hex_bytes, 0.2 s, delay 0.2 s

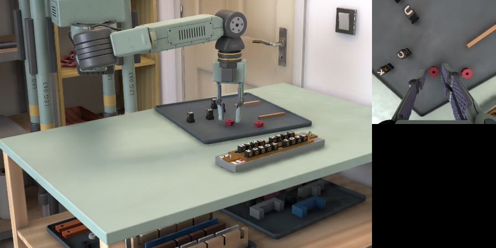R 109 496 1616, 0 100 0, 98 0 -22, 35. Base. Camera 534, -1 31 95, 100 2 0

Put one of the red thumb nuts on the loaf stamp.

8007FE80B800800800B65800800800
